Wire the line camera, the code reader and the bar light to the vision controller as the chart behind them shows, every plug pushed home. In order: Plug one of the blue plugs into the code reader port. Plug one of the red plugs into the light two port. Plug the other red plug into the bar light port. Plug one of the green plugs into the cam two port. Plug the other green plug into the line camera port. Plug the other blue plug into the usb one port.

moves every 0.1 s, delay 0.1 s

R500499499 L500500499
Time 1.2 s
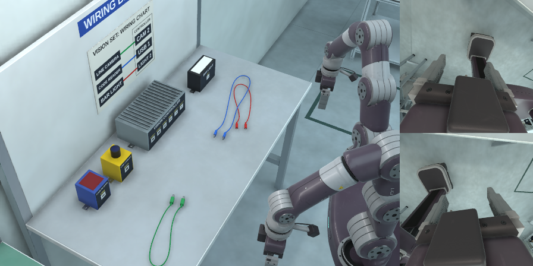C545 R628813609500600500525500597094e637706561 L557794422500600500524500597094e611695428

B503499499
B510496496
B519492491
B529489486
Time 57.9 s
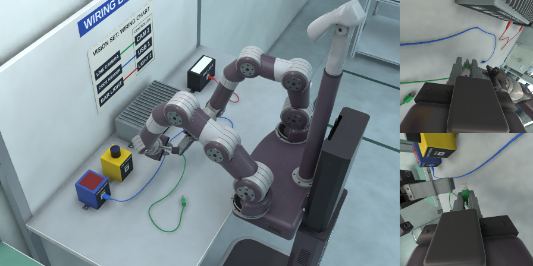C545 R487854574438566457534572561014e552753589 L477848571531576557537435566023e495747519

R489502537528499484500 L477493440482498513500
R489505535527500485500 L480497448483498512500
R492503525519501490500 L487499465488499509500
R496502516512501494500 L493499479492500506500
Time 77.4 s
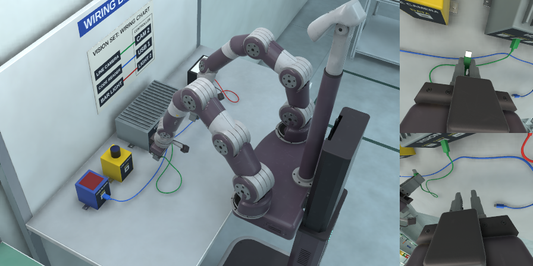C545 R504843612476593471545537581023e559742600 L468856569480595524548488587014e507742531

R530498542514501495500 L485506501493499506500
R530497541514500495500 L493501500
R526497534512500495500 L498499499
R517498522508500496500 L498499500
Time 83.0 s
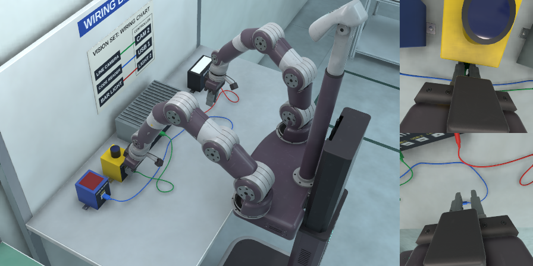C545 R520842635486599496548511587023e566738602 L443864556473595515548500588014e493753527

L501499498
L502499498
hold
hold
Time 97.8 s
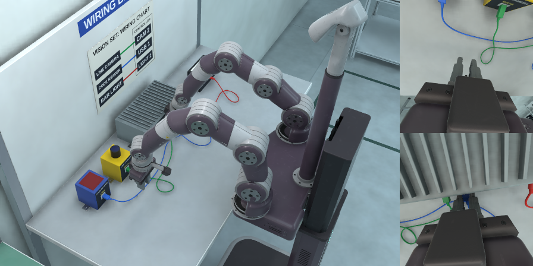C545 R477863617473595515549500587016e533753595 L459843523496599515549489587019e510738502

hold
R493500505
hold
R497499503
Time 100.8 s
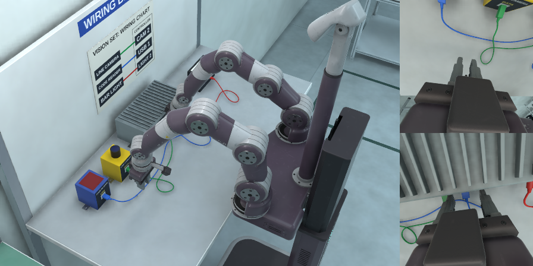C545 R478861617472595515549500587060e534751594 L459843524496599515549489587019e510738502

R532465483
R537467480
R537470480
R532476483
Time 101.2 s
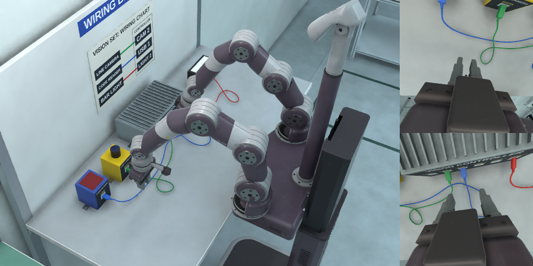C545 R489846610471595516549500587060e547736589 L459843524496599515549489587019e510738502

R524483488
R514491493
hold
hold
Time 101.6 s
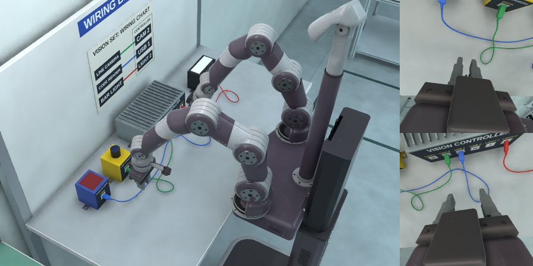C545 R499838605472595516549500587060e557728584 L459843524496599515549489587019e510738502

hold
hold
hold
hold
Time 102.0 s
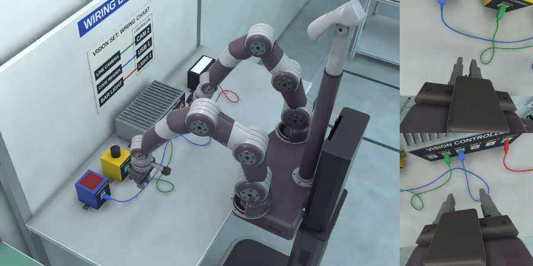C545 R499838605472595515549500587060e557728584 L459843524496599515549489587019e510738502

hold
hold
hold
hold
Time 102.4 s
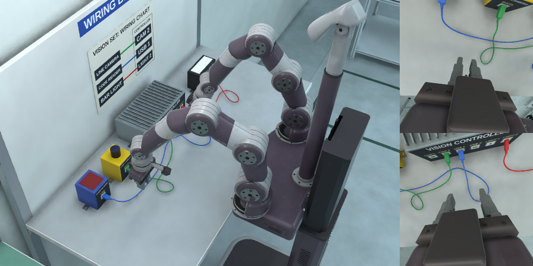C545 R499838605472595515549500587060e557728584 L459843524496599515549489587019e510738502

hold
hold
hold
hold
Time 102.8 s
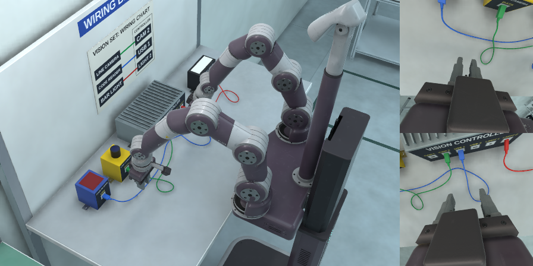C545 R499838605472595515549500587060e557728584 L459843524496599515549489587019e510738502

done
